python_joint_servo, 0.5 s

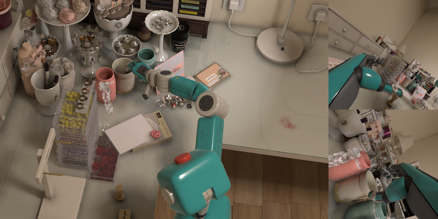R joints 22 119 -44 79 54 -3 58, 331 -550 167, 35 -44 -82, 81 -30 51, 43, tips 10 4 82, 14 57 83, 2 57 82, -8 58 81, -18 57 72. L joints 42 72 -47 127 26 20 134, 321 69 179, -18 -97 16, -97 15 -17, 63, tips 10 8 81, 14 -69 82, 3 -70 83, -8 -70 80, -19 -69 68. Torso joints 215. Camera 143 682 1603, 3 -61 -79, -99 -13 6
right.servo_j([0.376, 2.084, -0.762, 1.381, 0.940, -0.053, 1.004])
right.gripper.move(0.043)
right.move_thumb(0.010, 0.004, 0.082)
right.move_index(0.014, 0.057, 0.083)
right.move_middle(0.002, 0.057, 0.082)
right.move_ring(-0.008, 0.058, 0.081)
right.move_little(-0.018, 0.057, 0.072)
left.servo_j([0.736, 1.262, -0.819, 2.213, 0.446, 0.355, 2.342])
left.gripper.move(0.063)
left.move_thumb(0.010, 0.008, 0.081)
left.move_index(0.014, -0.069, 0.082)
left.move_middle(0.003, -0.070, 0.083)
left.move_ring(-0.008, -0.070, 0.080)
left.move_little(-0.019, -0.069, 0.068)
torso.move(0.215)

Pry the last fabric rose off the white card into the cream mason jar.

right.servo_j([0.474, 2.326, -1.027, 1.686, 0.861, 0.213, 0.926])
right.move_thumb(0.010, 0.005, 0.082)
right.move_index(0.014, 0.058, 0.083)
left.servo_j([0.738, 1.262, -0.820, 2.212, 0.445, 0.355, 2.343])
